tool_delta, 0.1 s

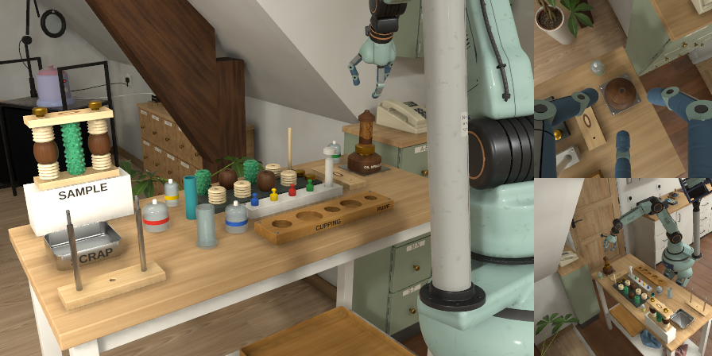R 287 226 1444, -2 88 48, 93 20 -32, 64, tips 0 -40 146, 35 20 147, -34 20 146. Base. Camera 482, 0 33 95, 100 1 0

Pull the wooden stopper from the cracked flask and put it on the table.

R500500504497496504500t500500500i500500500m500500500
